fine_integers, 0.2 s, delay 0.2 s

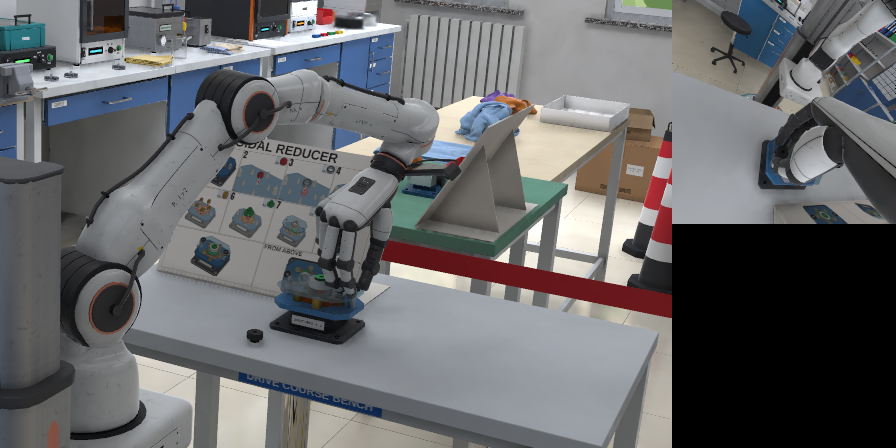R 545 -212 947, -1 1 -100, -93 37 1, 23, tips 21 45 177, 33 89 178, 9 90 178, -14 57 94, -31 55 85. Base. Camera -1169 -852 1565, 89 36 -27, 39 -92 7
54457,-21235,94689,17580,-26006,-146,2342,2145,4465,17652,3334,8853,17772,916,9022,17838,-1410,5673,9360,-3063,5507,8470,0,0,0

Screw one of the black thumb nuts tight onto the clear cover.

54436,-21325,94597,14495,-27812,-151,1799,2225,5243,17470,3312,8363,17712,871,8686,17634,-1413,5728,9259,-3000,5554,8376,-5,6,-1
